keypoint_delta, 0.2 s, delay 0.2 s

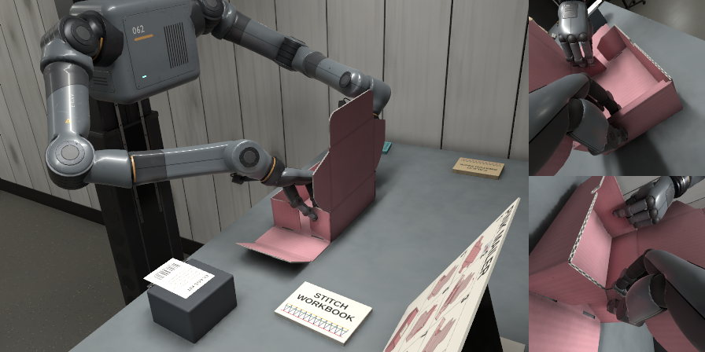R 71 570 982, 39 87 -31, 77 -13 62, 0, tips 17 40 122, 24 53 124, 6 54 124, -13 53 122. L 181 570 1166, 2 100 1, 57 -2 82, 0, tips 16 -34 123, 24 -53 122, 6 -45 63, -14 -43 56. Base. Camera 627, -4 43 90, 100 8 0

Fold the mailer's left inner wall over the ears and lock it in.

R502504498499500501499501501t506526488i498478487m500496498r500494497 L503506501498500501498500501t500501500i500499499m500500500r500500500 B500500500
